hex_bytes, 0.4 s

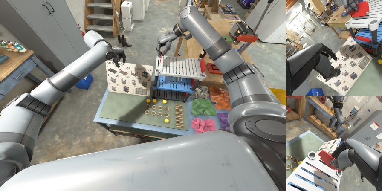R 120 402 557, -4 100 -2, -99 -4 15, 0, tips 17 39 123, 24 54 124, 6 53 124, -13 42 57. L -149 443 516, 0 100 2, -46 1 -89, 19, tips 17 -22 124, 26 -71 125, 6 -44 75, -13 -40 66. Base. Head -10 59. Camera 855, 0 86 52, 100 0 0

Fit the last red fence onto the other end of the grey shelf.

7C28648EB7FB80A7CFFFF800800800800800800800800800800800800800800800800800800CC3800800800800800800800800800800800800800800803800800
